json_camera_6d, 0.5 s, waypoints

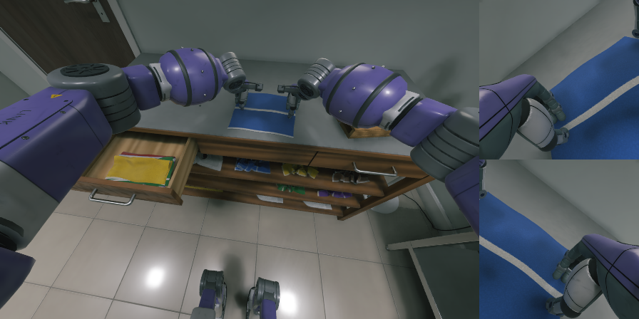R 195 -193 623, 1 51 86, 14 -85 50, 31, tips 14 20 124, 21 64 125, 4 67 125, -13 65 121. L 12 -219 642, 1 51 86, -19 85 -50, 14, tips 16 -35 123, 21 -62 124, 4 -67 125, -13 -64 122. Base. Head 8 56. Camera 1224, 0 -56 -83
{"right": {"position": [0.195, -0.193, 0.623], "rotation": [-0.990, -0.115, 0.081, 0.140, -0.852, 0.505], "gripper": 0.031, "thumb": [0.014, 0.020, 0.124], "index": [0.021, 0.064, 0.125], "middle": [0.004, 0.067, 0.125], "ring": [-0.013, 0.065, 0.121]}, "left": {"position": [0.012, -0.219, 0.642], "rotation": [0.981, 0.157, -0.110, -0.191, 0.846, -0.497], "gripper": 0.014, "thumb": [0.016, -0.035, 0.123], "index": [0.021, -0.062, 0.124], "middle": [0.004, -0.067, 0.125], "ring": [-0.013, -0.064, 0.122]}, "base": [0.000, 0.000, 0.000], "head": [0.140, 0.978]}

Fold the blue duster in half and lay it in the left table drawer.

{"right": {"position": [0.196, -0.192, 0.626], "rotation": [-0.990, -0.115, 0.083, 0.141, -0.854, 0.501], "gripper": 0.018, "thumb": [0.016, 0.033, 0.122], "index": [0.021, 0.059, 0.124], "middle": [0.004, 0.063, 0.124], "ring": [-0.013, 0.061, 0.121]}, "left": {"position": [0.012, -0.218, 0.643], "rotation": [0.981, 0.157, -0.110, -0.191, 0.846, -0.498], "gripper": 0.022, "thumb": [0.015, -0.028, 0.125], "index": [0.021, -0.065, 0.126], "middle": [0.004, -0.065, 0.125], "ring": [-0.013, -0.066, 0.122]}, "base": [0.000, 0.000, 0.000], "head": [0.139, 0.976]}
